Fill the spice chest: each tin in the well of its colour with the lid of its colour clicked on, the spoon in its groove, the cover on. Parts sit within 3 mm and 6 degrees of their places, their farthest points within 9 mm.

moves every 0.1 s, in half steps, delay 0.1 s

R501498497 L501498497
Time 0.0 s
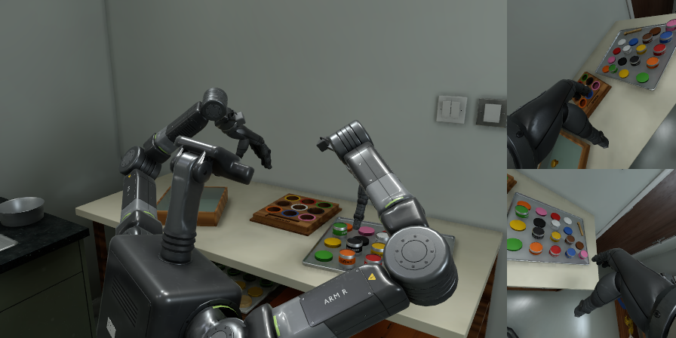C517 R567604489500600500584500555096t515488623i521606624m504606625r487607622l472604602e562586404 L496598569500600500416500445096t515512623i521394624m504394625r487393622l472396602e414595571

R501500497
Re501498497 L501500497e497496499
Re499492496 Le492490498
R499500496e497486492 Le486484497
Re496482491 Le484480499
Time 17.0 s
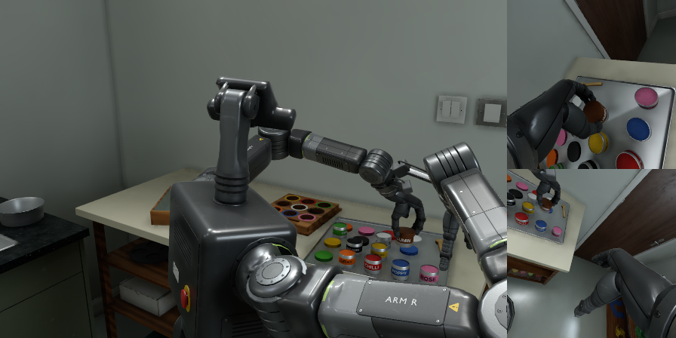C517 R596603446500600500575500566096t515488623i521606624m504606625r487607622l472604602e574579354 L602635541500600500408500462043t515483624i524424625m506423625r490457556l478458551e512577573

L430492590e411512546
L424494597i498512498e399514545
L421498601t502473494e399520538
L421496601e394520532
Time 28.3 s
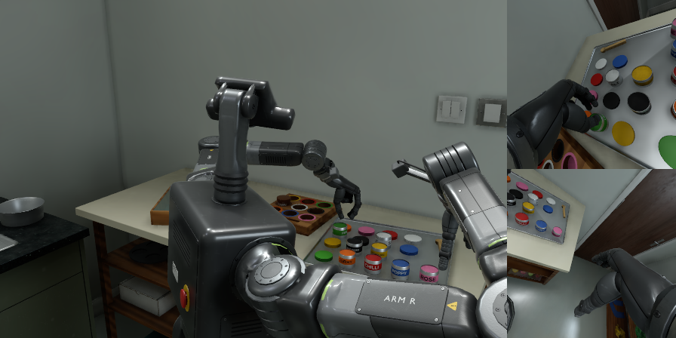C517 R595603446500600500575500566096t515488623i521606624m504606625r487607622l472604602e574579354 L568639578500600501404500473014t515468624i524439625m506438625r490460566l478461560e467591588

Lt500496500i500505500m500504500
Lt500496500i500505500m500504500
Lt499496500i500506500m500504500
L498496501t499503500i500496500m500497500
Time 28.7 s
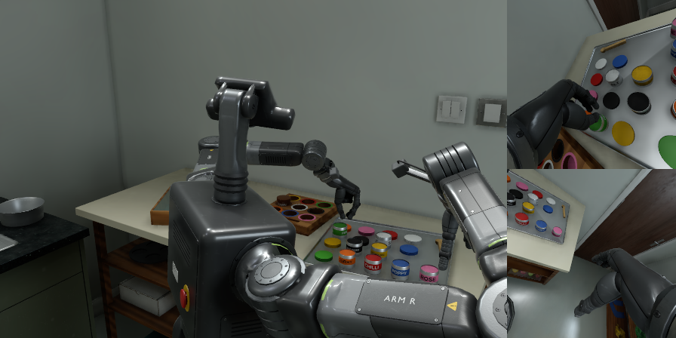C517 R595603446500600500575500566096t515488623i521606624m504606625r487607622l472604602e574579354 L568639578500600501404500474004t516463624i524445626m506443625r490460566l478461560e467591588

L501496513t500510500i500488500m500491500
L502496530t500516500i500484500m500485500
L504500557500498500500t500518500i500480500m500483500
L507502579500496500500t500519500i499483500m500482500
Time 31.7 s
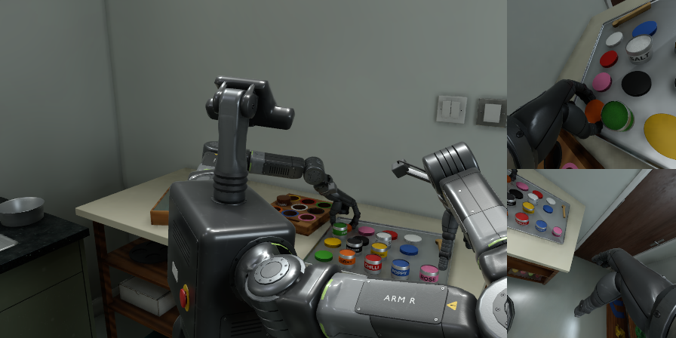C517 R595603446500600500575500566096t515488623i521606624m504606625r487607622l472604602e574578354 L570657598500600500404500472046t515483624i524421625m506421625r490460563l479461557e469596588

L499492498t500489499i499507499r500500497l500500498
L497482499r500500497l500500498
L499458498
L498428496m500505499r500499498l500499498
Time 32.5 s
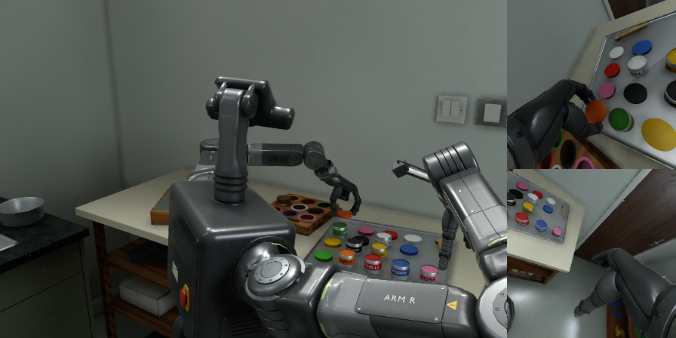C517 R595603446500600500575500566096t515488623i521606624m504606625r487607622l472604602e574578354 L570642593500600500404500473046t515484624i524423625m506423625r491460558l479460552e468593588

L484492390498512501500
L484498385498512501500r500499499l500499499e503490501
L484498385500512500500
L483498383500512500500
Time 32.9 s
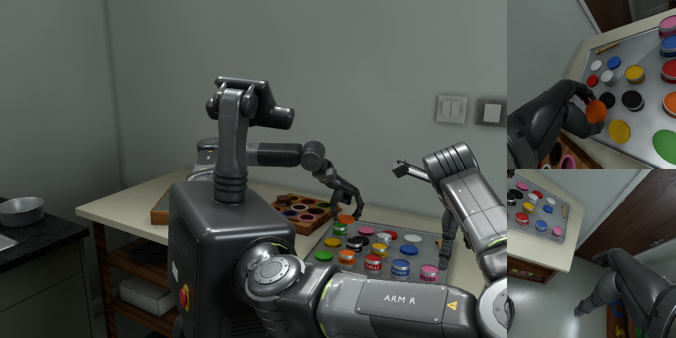C517 R595603446500600500575500566096t515488623i521606624m504606625r487607622l472604602e574579354 L567639573500600500402500480046t515484625i524422626m506423625r490459557l478459551e467592588

L482498386500512500500r500498499
L485500391498512501500
L486500406498510501500
L489502427500508500500
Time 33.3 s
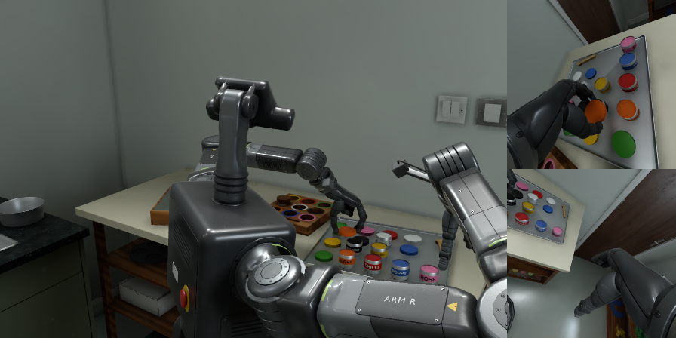C517 R595603446500600500575500566096t515488623i521606624m504606625r487607622l472604602e574579354 L564639550500600500401500488046t515483625i524422626m506423625r490457556l478458551e471591588

L492504449
L495506467
L497506482498502501500
L499506492
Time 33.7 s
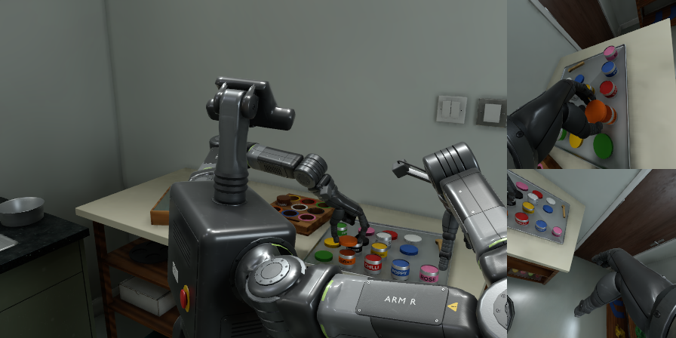C517 R595603446500600500575500566096t515488623i521606624m504606625r487607622l472604602e574579354 L562640539500600500400500491046t515483625i524422626m506423625r490457556l478458551e476590588

L498506496
hold
hold
hold
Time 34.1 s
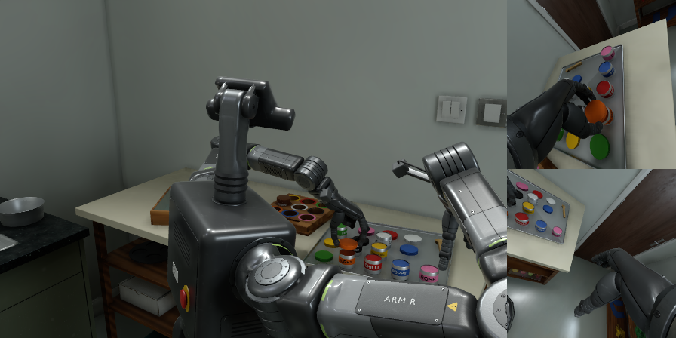C517 R595603446500600500575500566096t515488623i521606624m504606625r487607622l472604602e574579354 L562641538500600500400500492046t515483625i524422626m506423625r490457556l478458551e477591588

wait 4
L498500501
hold
hold
hold
L500510500e502496499
L498522501
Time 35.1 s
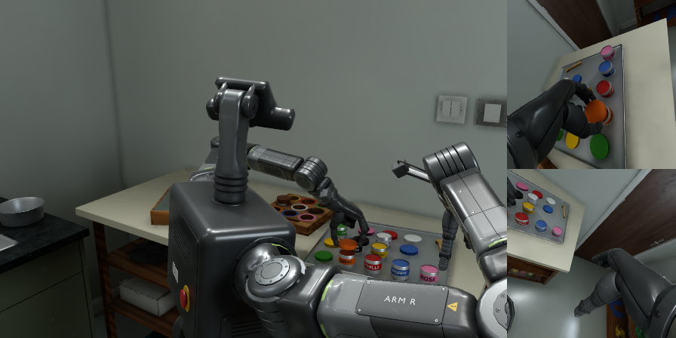C517 R595603446500600500575500566096t515488623i521606624m504606625r487607622l472604602e574579354 L562642538500600500400500492046t515483625i524422626m506423625r490457556l478458551e477591588

L498528501
L497526499
L497520499
L499516498
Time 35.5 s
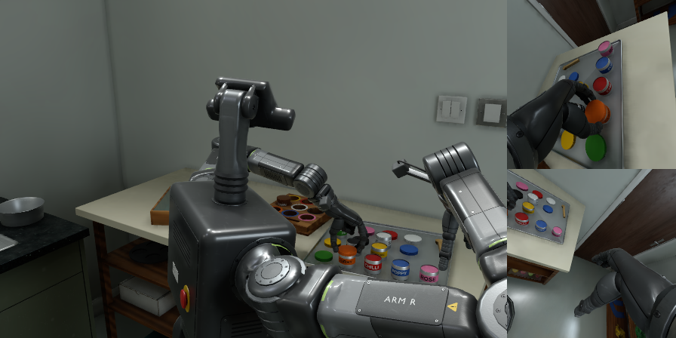C517 R595603446500600500575500566096t515488623i521606624m504606625r487607622l472604602e574579354 L562647538500600500400500492046t515483625i524422626m506423625r490457556l478458551e477592588

hold
hold
hold
Lt502480496i498509498m500509497r500501501l500500501
Lt503470492i498515497m500514496
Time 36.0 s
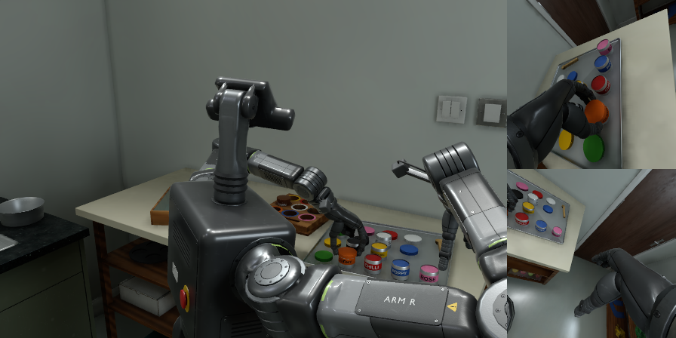C517 R595603446500600500575500566096t515488623i521606624m504606625r487607622l472604602e574579354 L562649538500600500400500492046t515483624i524422626m506423625r490457556l478458551e477592588

L498502501t503469492
Lt503469491i498516497m500515496r500500499
L498506501l501500499
L497510499
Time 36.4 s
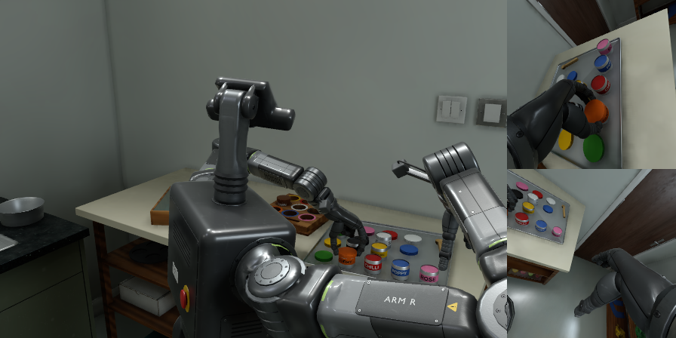C517 R595603446500600500575500566096t515488623i521606624m504606625r487607622l472604602e574579354 L562649538500600500400500492043t515482624i524423625m506423625r490457556l478458552e477592588

L497514499
L497520499
L498524501
L498526501
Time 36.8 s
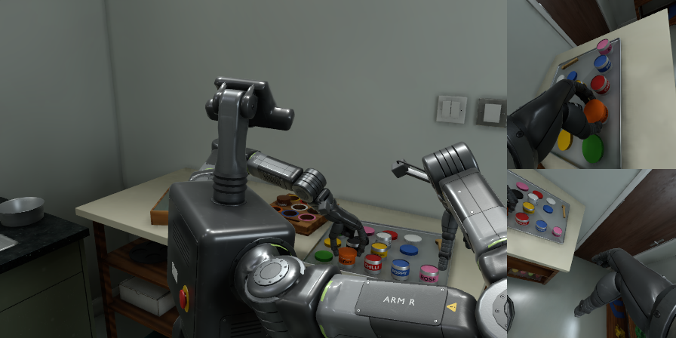C517 R595603446500600500575500566096t515488623i521606624m504606625r487607622l472604602e574579354 L562650538501600500400501492043t515482624i524423625m506424624r490458556l478458551e477593588

hold
hold
L498496501
L500484500
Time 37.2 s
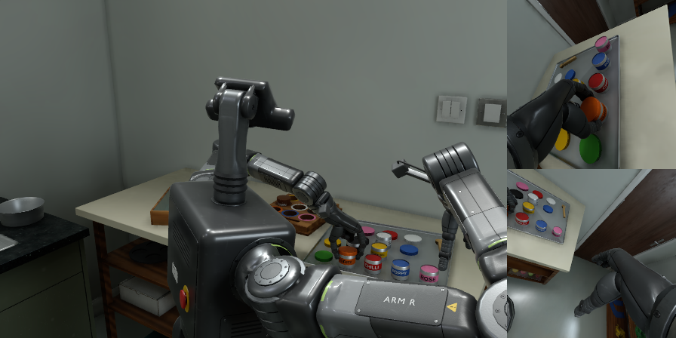C517 R595603446500600500575500566096t515488623i521606624m504606625r487607622l472604602e574579354 L562652538501600500400500492037t515478623i524425625m506426624r490458556l478458551e477594588

L500464500
L500444500
L499444498
L499452498
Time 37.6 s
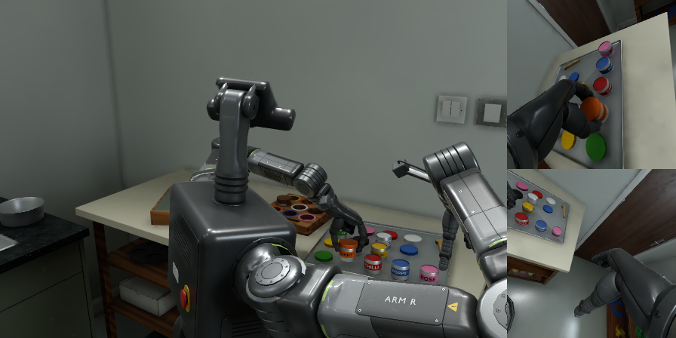C517 R596603446500600500575500566096t515488623i521606624m504606625r487607622l472604602e574579354 L562645538500600500400500492038t515478623i524425625m506426624r490458556l478458551e477592588

L499466498t502474493r499499500
L500476500
L500486500
L500490500
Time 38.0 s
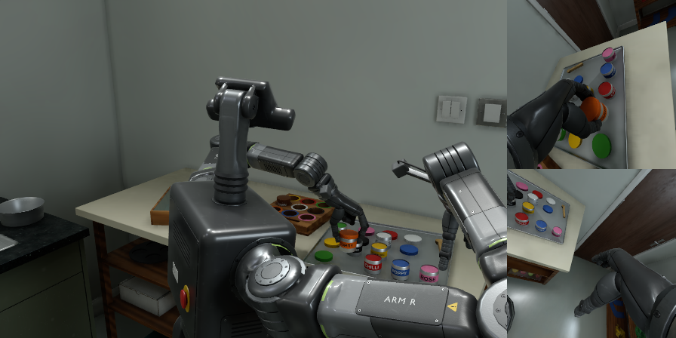C517 R595603446500600500575500566096t515488623i521606624m504606625r487607622l472604602e574579354 L562639538500600500400500492038t515479624i524425625m506426624r490457556l478458551e477590588

Le500490500
hold
hold
L497498499
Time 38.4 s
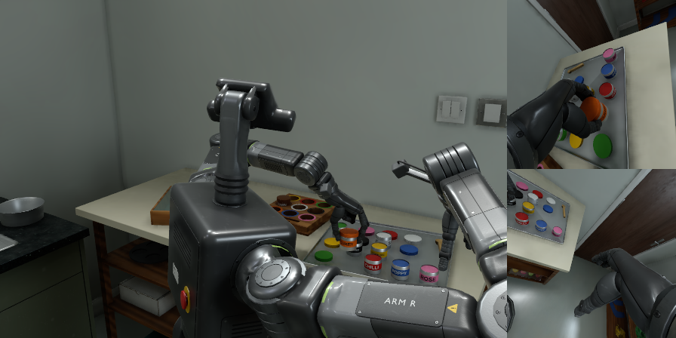C517 R595603446500600500575500566096t515488623i521606624m504606625r487607622l472604602e574579354 L562638538500600500400500492038t515479624i524425625m506426624r490457556l478458551e477588588

hold
L496492502t501475493i499513498m500512497
L494480507
L485474526t501476494m500511497
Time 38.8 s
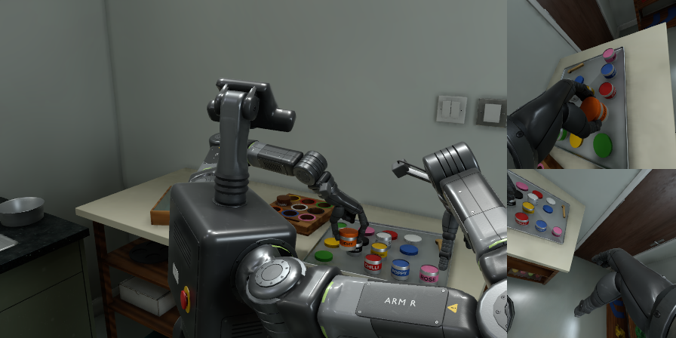C517 R595603446500600500575500566096t515488623i521606624m504606625r487607622l472604602e574579354 L562637538500600500400500492038t515478624i524425625m506426625r490457556l478458551e476588588

L468480559500498500500
L454490587
L443496602500498500500
L441498607t502477494i498512498
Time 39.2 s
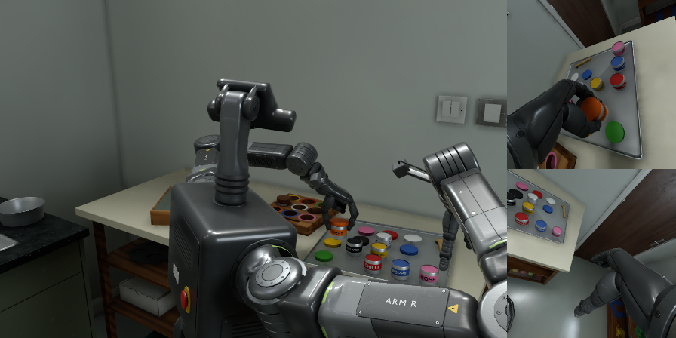C517 R595603446500600500575500566096t515488623i521606624m504606625r487607622l472604602e574579354 L555634551500600500400500491038t514479624i524425625m506426625r490457556l478458551e465591588

L441498607500498500500
L443498607
L443498607501498502500
L443498607t502478494
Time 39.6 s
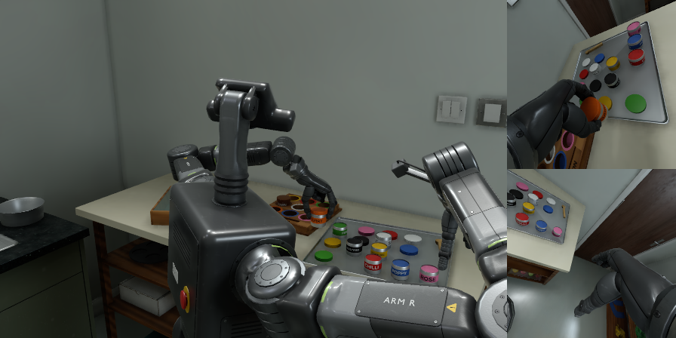C517 R595603446500600500575500566096t515488623i521606624m504606625r487607622l472604602e574579354 L544634572500600499400500490038t514479624i524425625m506426625r490457556l478458551e445597585

L443498607503498501500
L444498608502498499500
L445498606
L443498607500498500500
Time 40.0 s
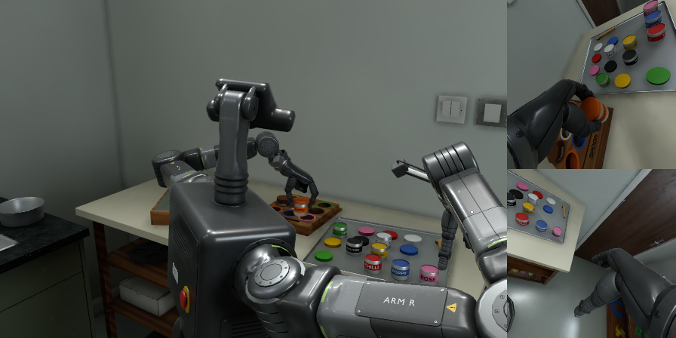C517 R595603446500600500575500566096t515488623i521606624m504606625r487607622l472604602e574579354 L534634591500600500401500489038t514479624i524425625m506426625r490457556l478458551e434600580

L443498607
Re502500499 L445498606e495508498
L446500603503498501500
L454504591
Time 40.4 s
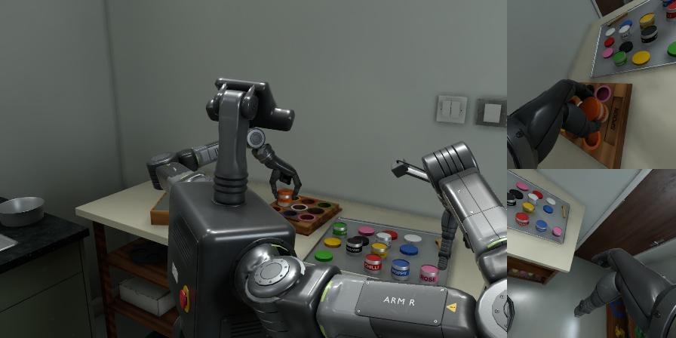C517 R595603446500600500575500566096t515488623i521606624m504606625r487607622l472604602e574579354 L521635615500600499401500488038t514479624i524425625m506426625r490457556l478458551e431602578

L461516573501498502500
L475520549
L487520525
L497516508
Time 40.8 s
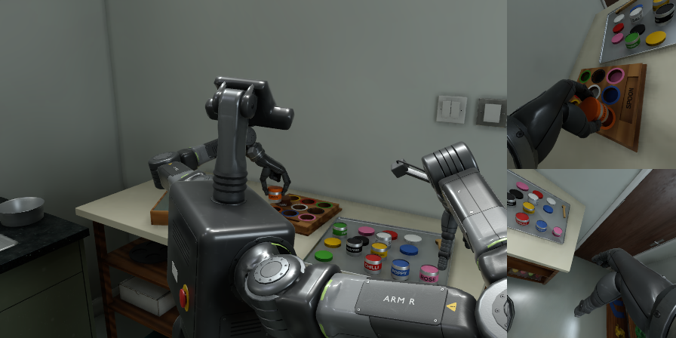C517 R595603446500600500575500566096t515488623i521606624m504606625r487607622l472604602e574579354 L514638628500600500401500487038t514479624i524425625m506426625r490457556l478458551e432601579

L500512500
hold
hold
L501498497
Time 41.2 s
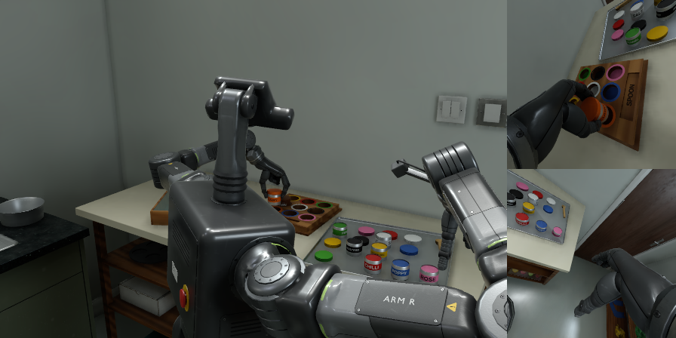C517 R595603446500600500575500566096t515488623i521606624m504606625r487607622l472604602e574579354 L514640629500600500401500487038t514479624i524425625m506426625r490457556l478458551e432601579

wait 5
L503496497
hold
hold
hold
L497506497
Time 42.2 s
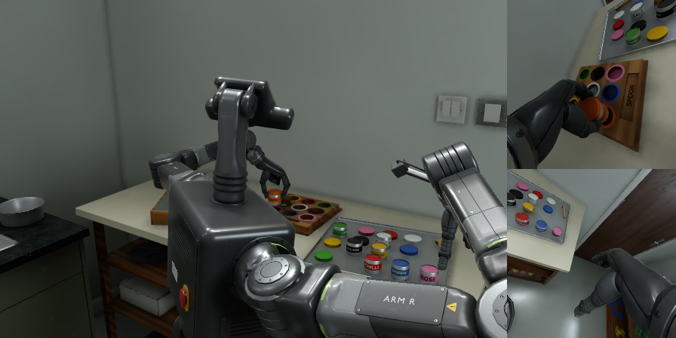C517 R595603446500600500575500566096t515488623i521606624m504606625r487607622l472604602e574579354 L514640629500600500401500487038t514479624i524425625m506426625r490457556l478458551e432601579

L496514495
L495518493
L498518496
L499518498
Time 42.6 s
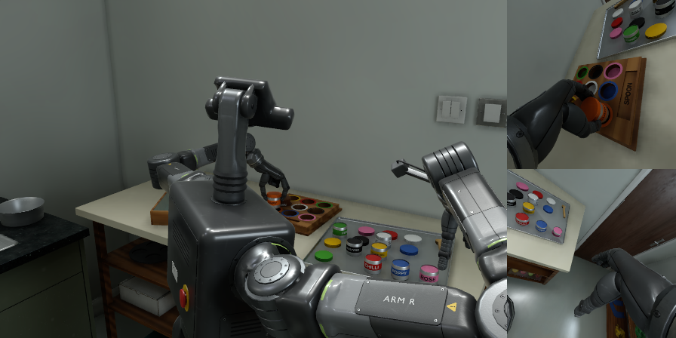C517 R595603446500600500575500566096t515488623i521606624m504606625r487607622l472604602e574579354 L513643628500600500401500487038t514479624i524425625m506426625r490457556l478458551e431602579

L499520498
L499518498
L501516497
L500514496
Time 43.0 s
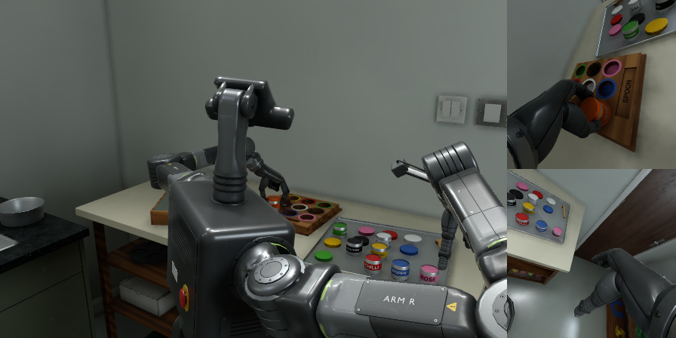C517 R595603446500600500575500566096t515488623i521606624m504606625r487607622l472604602e574579354 L513647629500600500401500487038t513478624i524425625m505425625r490457556l478458551e431602578

Lt505478495
hold
hold
Lt503489498i499506499m500506498
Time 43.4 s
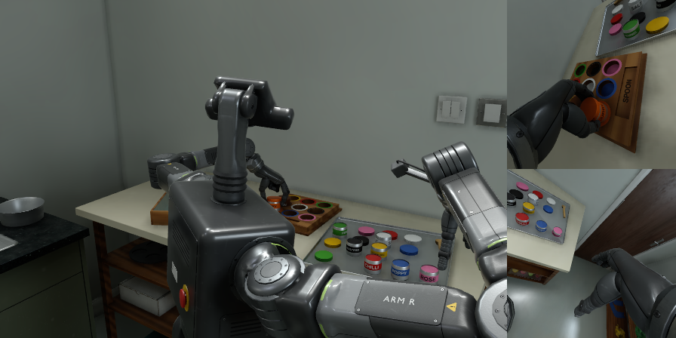C517 R595603446500600500575500566096t515488623i521606624m504606625r487607622l472604602e574579354 L514647629501600500401501487038t512478624i524425625m505425625r490457556l478458551e431602578

L498506494t499500500i500500501m500501500
L498504494t500501500i500499500m500499500
L498498496t500502500i500498500m500499500
L500482496t500502500m500499500
